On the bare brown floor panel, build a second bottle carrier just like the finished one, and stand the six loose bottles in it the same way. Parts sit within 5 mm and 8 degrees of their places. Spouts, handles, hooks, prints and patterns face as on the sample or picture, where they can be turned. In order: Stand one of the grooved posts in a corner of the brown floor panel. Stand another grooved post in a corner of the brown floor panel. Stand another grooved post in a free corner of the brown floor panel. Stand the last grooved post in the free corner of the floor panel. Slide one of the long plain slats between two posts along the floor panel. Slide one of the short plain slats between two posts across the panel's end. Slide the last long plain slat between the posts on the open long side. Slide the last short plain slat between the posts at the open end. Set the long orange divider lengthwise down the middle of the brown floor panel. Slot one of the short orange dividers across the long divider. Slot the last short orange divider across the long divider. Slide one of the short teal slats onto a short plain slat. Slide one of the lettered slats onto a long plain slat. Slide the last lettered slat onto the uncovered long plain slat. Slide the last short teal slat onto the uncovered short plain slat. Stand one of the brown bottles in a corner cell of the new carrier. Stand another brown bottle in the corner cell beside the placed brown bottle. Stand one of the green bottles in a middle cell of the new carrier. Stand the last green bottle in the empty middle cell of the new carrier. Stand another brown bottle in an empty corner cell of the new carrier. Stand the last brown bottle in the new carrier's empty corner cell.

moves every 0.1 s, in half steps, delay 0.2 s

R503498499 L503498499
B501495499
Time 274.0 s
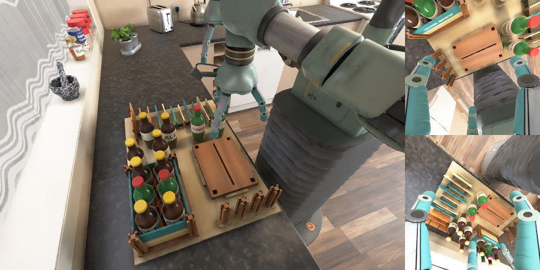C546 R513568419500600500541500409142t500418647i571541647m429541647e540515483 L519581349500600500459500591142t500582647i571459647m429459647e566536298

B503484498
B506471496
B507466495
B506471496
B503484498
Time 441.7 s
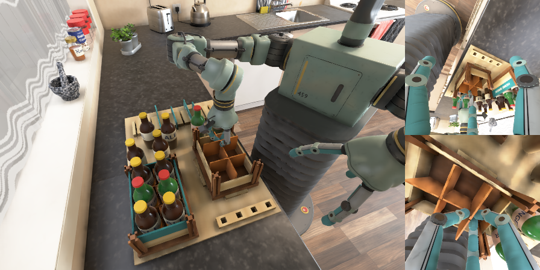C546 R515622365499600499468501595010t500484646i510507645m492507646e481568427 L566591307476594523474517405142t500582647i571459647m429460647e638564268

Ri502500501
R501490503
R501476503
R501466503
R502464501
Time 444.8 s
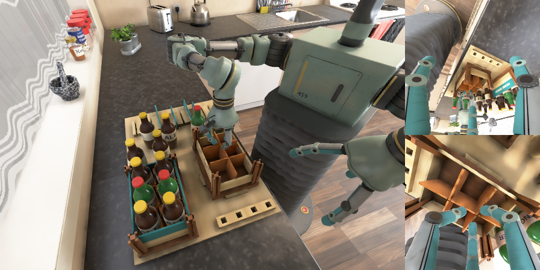C546 R516621362502600493468507594032t500478646i522513648m479513648e481569427 L566591307476594523474517405142t500582647i571459647m429460647e638564268

R464400548502536501500
R455430562503544499500
R449460566503548499500
R445484569503550499500
R444494568503552499500
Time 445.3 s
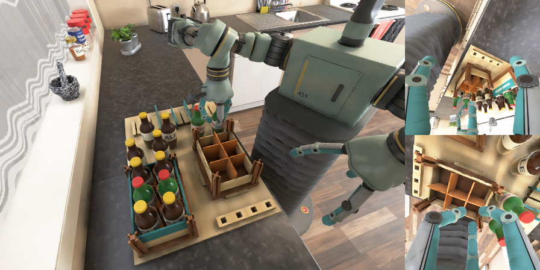C546 R511603369501600493484507598029t500478646i520511647m481512647e481558435 L566591307476594523473517405142t500582647i571459647m429460647e639564268

R444498568503552499500
R446498567503552499500
R446498567503552499500
R448498568503552499500
R446498567503552499500
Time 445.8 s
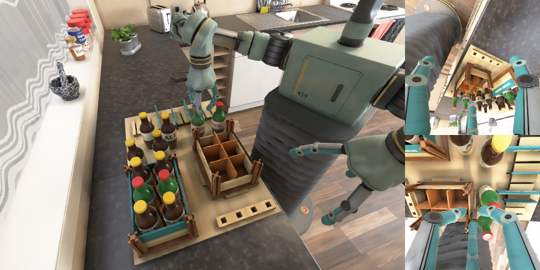C546 R499601382500600495520505598028t500478646i519511647m481511647e482559451 L565591307476594523474517405142t500582647i571459647m429460647e639564268

R446498567503550499500
R446498567503550499500
R446502567503552499500
R446516567504552500500
R446536567504552500500
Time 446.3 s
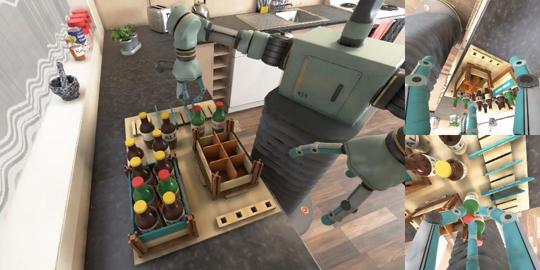C546 R486601397500600496556503583028t500478646i519511647m481511647e485561466 L565591307476594523474517405142t500582647i571459647m429460647e638564268

R446562567504552500500
R446582567502552501500
R446596567502552501500
R449600566502548501500
R454598557502542501500
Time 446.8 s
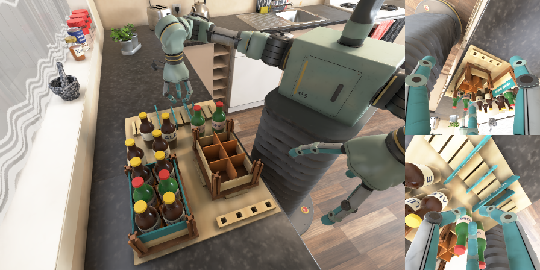C546 R475611410500600498583501556028t500478646i519511647m481511647e488567477 L565591307476594523474517405142t500582647i571459647m429460647e638564268

R465592546502534501500
R478572528502524501500
R490550515
R498526506
hold
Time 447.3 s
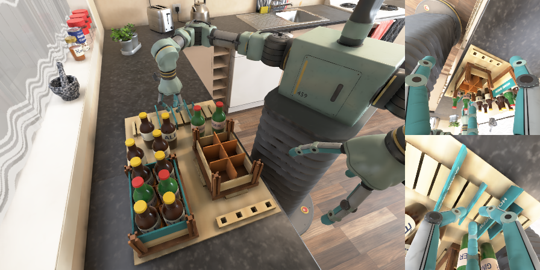C546 R467629420500600500594500534028t500478646i519511647m481511647e492575486 L565591307476594523474517405142t500582647i571459647m429460647e638564268

hold
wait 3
R503496499
R503496497
hold
R503496497
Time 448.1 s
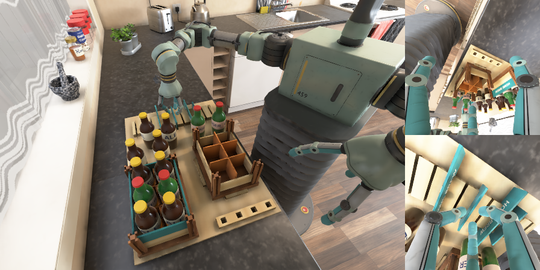C546 R466633421500600500595500532028t500478646i519511647m481511647e492576486 L565591307476594523474517405142t500582647i571459647m429460647e638564268

hold
hold
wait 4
R504510500t500504500i495497499m505497499
R507522498500502500500
R507532498t500504501i495497500m505497500
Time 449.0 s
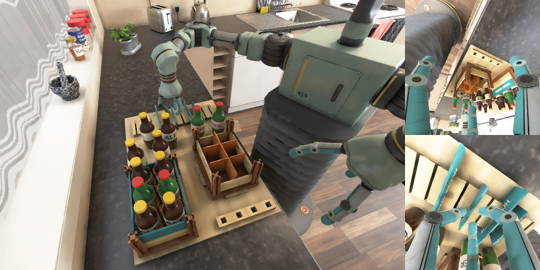C546 R466633420500600500595500532028t500478646i519511647m481511647e492576486 L565591307476594523474517405142t500582647i571459647m429460647e638564268

R505532498t500504500i496498500m504497500
R503522499t500505500i496498500m504497500
Rt500505500i495498500m504497500
Rt500505500i496498500m504497500
R504498501t500500499i496497500m505497500
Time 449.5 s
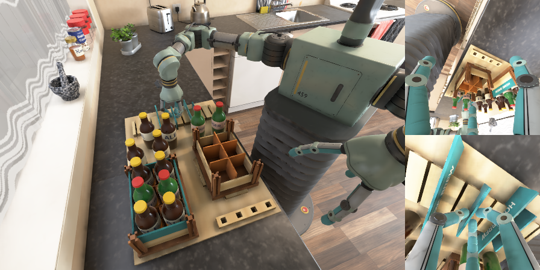C546 R467638420500600500595500532015t500484647i513507647m487508647e492578486 L565591307476594523474517405142t500582647i571459647m429460647e638564268

Rt500499500i500499500m505497500
Rm506496499
Rt500507497i493495496m507495495
Rt500518491i479488486m519488485
Rt500527483i469482474m529483473
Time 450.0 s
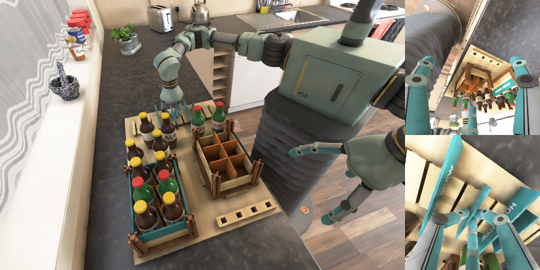C546 R467639420500600500595500532007t500485647i510506647m493505648e492578486 L565591307476594523474517405142t500582647i571459647m429460647e638564268

Rt500529481i468482470m531481470
Rm531481470
hold
R503490499
R503476499
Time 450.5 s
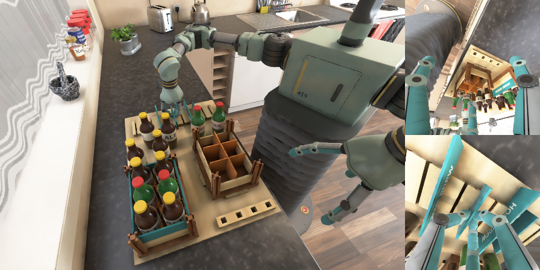C546 R467639420500600500595500532000t500488646i505504645m495504645e492578486 L565591307476594523474517405142t500582647i571459647m429460647e638564268

R503450497500498500500
R507424494500496500500
R515398484500490500500
R526380467500482500500
R537372450502474501500
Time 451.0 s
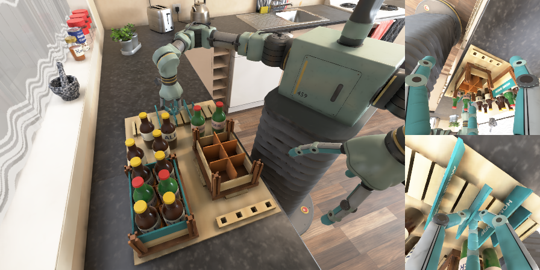C546 R467633419500600500595500532000t500488646i505504645m495504645e492576486 L565591307476594523474517405142t500582647i571459647m429460647e638564268

R547372435501466503500
R554378427501462503500
R558382422501460503500
R562394417501456503500
R565414409501454503500
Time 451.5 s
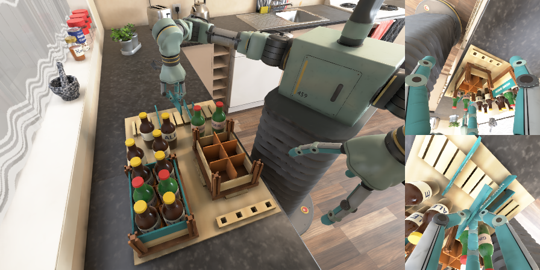C546 R473609410499600500587501548000t500488646i505504645m495504645e488567477 L565591307476594523474517405142t500582647i571459647m429460647e638564268

R569440405501450503500
R570466403501450503500
R570486403501448503500i470481471
R570496403501448503500
R572498403501448503500
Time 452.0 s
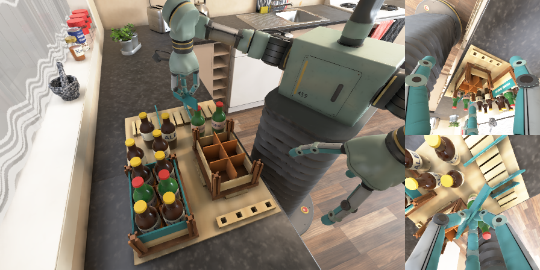C546 R486593391497600500567502574000t500488646i505504645m495504645e484556458 L565591307476594523474517405142t500582647i571459647m429460647e638564268

R572498403501448503500
R572498403501448503500
R570498403501448503500
R570498403501448503500
R570498403501448503500
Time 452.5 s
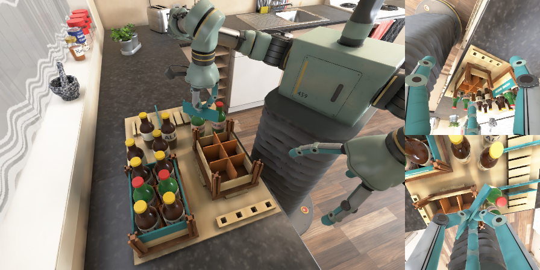C546 R500593371494600500536502593000t500488646i505504645m495504645e483552436 L565591307476594523474517405142t500582647i571459647m429460647e638564268

R570498403501450503500
R570496403499450502500
R569500405499450502500
R568504406499448502500
R560520416501454503500
